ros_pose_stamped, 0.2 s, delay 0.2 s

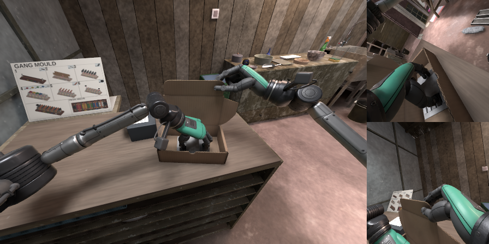R 557 -58 243, 4 92 -40, 78 22 59, 0, tips 20 38 124, 26 55 126, 7 46 121, -10 40 62, -21 39 56. L 476 8 44, 22 2 -98, -9 100 0, 61, tips 15 -9 124, 24 -85 125, 7 -85 126, -10 -40 66, -21 -39 59. Base. Head 6 32. Camera 143 8 423, 77 8 -63, 10 -100 -1
right_pose: {position: {x: 0.5575, y: -0.0580, z: 0.2434}, orientation: {x: -0.369, y: -0.750, z: -0.502, w: 0.221}}
right_gripper: {position: 0.0000}
right_thumb: {thumb_x: 0.0198, thumb_y: 0.0382, thumb_z: 0.1236}
right_index: {index_x: 0.0257, index_y: 0.0555, index_z: 0.1261}
right_middle: {middle_x: 0.0071, middle_y: 0.0463, middle_z: 0.1215}
right_ring: {ring_x: -0.0095, ring_y: 0.0398, ring_z: 0.0618}
right_little: {little_x: -0.0207, little_y: 0.0389, little_z: 0.0562}
left_pose: {position: {x: 0.4757, y: 0.0077, z: 0.0444}, orientation: {x: -0.043, y: 0.993, z: 0.006, w: 0.111}}
left_gripper: {position: 0.0607}
left_thumb: {thumb_x: 0.0155, thumb_y: -0.0093, thumb_z: 0.1244}
left_index: {index_x: 0.0239, index_y: -0.0853, index_z: 0.1253}
left_middle: {middle_x: 0.0067, middle_y: -0.0848, middle_z: 0.1255}
left_ring: {ring_x: -0.0097, ring_y: -0.0400, ring_z: 0.0662}
left_little: {little_x: -0.0213, little_y: -0.0389, little_z: 0.0594}
base: {forward: 0.0000, left: 0.0000, turn_left: 0.000}
head: {pan: 0.099, tilt: 0.552}

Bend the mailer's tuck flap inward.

right_pose: {position: {x: 0.5564, y: -0.0559, z: 0.2386}, orientation: {x: -0.272, y: -0.790, z: -0.540, w: 0.103}}
right_thumb: {thumb_x: 0.0175, thumb_y: 0.0634, thumb_z: 0.1115}
right_index: {index_x: 0.0202, index_y: 0.0382, index_z: 0.1186}
right_middle: {middle_x: 0.0052, middle_y: 0.0431, middle_z: 0.1203}
right_ring: {ring_x: -0.0095, ring_y: 0.0397, ring_z: 0.0579}
right_little: {little_x: -0.0205, little_y: 0.0389, little_z: 0.0533}
left_pose: {position: {x: 0.4770, y: 0.0102, z: 0.0296}, orientation: {x: -0.040, y: 0.994, z: 0.005, w: 0.106}}
left_gripper: {position: 0.0581}
left_thumb: {thumb_x: 0.0175, thumb_y: -0.0116, thumb_z: 0.1245}
left_index: {index_x: 0.0248, index_y: -0.0831, index_z: 0.1257}
left_middle: {middle_x: 0.0067, middle_y: -0.0850, middle_z: 0.1255}
left_ring: {ring_x: -0.0097, ring_y: -0.0400, ring_z: 0.0664}
left_little: {little_x: -0.0207, little_y: -0.0388, little_z: 0.0594}
head: {pan: 0.097, tilt: 0.552}
